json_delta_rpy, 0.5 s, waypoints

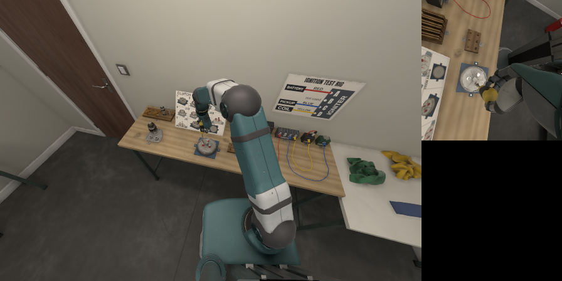R 599 240 277, 40 41 -82, -60 -57 -57, 29, tips 7 27 122, 28 71 125, 5 72 125. Base. Head 1 54. Camera 13 174 925, 59 1 -81, 2 -100 0

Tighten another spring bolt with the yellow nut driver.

{"arm": {"position": {"x": 3.7, "y": 1.8, "z": -4.7}, "rotation": {"roll": 0.8, "pitch": -1.9, "yaw": 9.7}, "grip": 0.55, "thumb": {"thumb_x": 6.5, "thumb_y": -17.7, "thumb_z": 2.7}, "index": {"index_x": -3.0, "index_y": 13.9, "index_z": 0.2}, "middle": {"middle_x": 1.0, "middle_y": 11.7, "middle_z": 0.1}}, "base": {"forward": -0.2, "left": 0.0, "turn_left": 0.0}, "head": {"pan": -0.1, "tilt": -0.1}}
